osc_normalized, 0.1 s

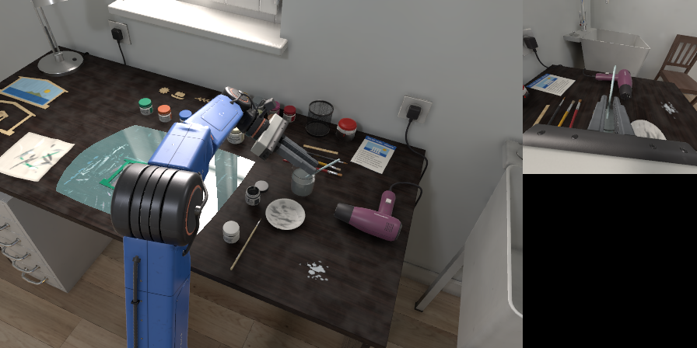R 939 -167 105, 2 -89 -46, -100 -2 -1, 16. Camera 167 -315 881, 64 25 -73, 39 -92 3

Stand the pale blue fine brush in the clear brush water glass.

[0.000, 0.000, 0.000, 0.000, 0.000, 0.000, 0.75]
